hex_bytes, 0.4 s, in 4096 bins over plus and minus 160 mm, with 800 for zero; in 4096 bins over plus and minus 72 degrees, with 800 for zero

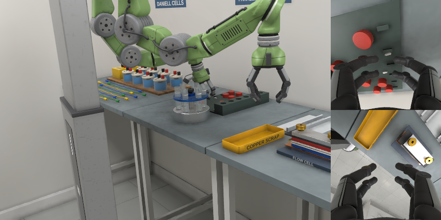R 279 302 1065, 0 100 0, 97 0 -24, 42, tips 19 -28 146, 18 29 146, -18 29 147, -18 -29 147. L 167 485 1786, 24 97 9, -36 0 93, 28, tips 18 22 131, 18 -22 131, -18 -22 131, -18 22 131. Base. Camera 508, -2 29 96, 100 8 0

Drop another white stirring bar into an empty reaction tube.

800800800800800800AA580080080080080080080080080080080080082580B8278007FE7FAC8E8008008008008008008008008008007F07FD800800800
